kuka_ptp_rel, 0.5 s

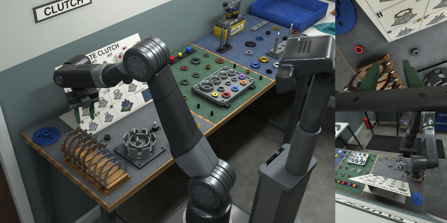R joints -13 39 71 0 70 31, 617 60 985, -1 0 -100, -30 -95 0, 42. Torso joints 434. Base. Camera -395 713 1945, 53 -58 -62, -73 -69 2

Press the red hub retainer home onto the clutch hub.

PTP_REL {A1 -6.68, A2 9.48, A3 -6.72, A4 -0.28, A5 -2.62, A6 7.88}
